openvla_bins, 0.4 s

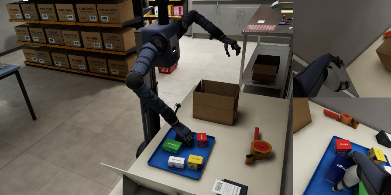R 237 250 1533, 13 68 72, 81 35 -47, 84, tips 16 -4 125, 21 94 126, 4 95 125, -13 95 121, -28 104 103. L 639 -320 1813, 33 91 26, -67 4 74, 50, tips 15 -14 125, 24 -79 125, 6 -79 125, -10 -40 66, -21 -39 60. Base. Camera 1786, -9 -87 -49

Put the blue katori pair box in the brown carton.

126 106 116 128 128 128 181 127 127 128 128 128 128 128 128 128 128 127 129 128 128 128 128 128 128 128 128 128 134 128 128 128 128 128 128 128 128 128 128 128 128 128 128 128 128 128 128
